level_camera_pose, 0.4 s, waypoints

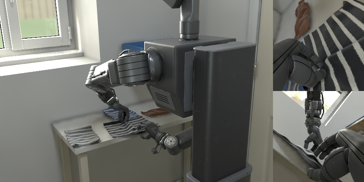R 2 618 1344, -59 47 66, -31 -88 35, 28, tips 13 21 104, 17 61 105, 3 61 105, -11 62 102, -23 63 92. L -87 607 1461, 0 100 0, -77 0 -64, 1, tips 14 -36 102, 17 -49 105, 4 -49 105, -11 -46 102, -23 -47 92. Base. Camera 1420, -1 29 96, 100 3 0
R501654586441547566469412535028t500500500i500500500m500500500r500500500l500500500 L478652615500600500423500436001t500500500i500500500m500500500r500500500l500500500 B500500500

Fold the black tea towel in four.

R499652589441547566469412535030t500498501i500500501m500500501 L478652615500600500423500436000t500488495i500510497m500504499r500501500l500499500
